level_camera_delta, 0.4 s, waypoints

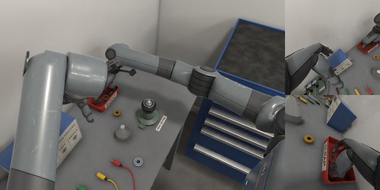R -154 779 630, -2 100 -1, -78 -2 -63, 21, tips 18 21 108, 26 72 110, 6 45 64, -14 43 56. L -179 484 356, 0 100 0, 85 0 -53, 96, tips 17 13 122, 29 -106 123, 6 -107 125, -18 -107 121. Base. Camera 1633, 1 77 64, 100 -1 0

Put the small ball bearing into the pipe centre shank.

R500487500500500500501t500499500i500500499m500499510r500497509 L500500500 B500500500
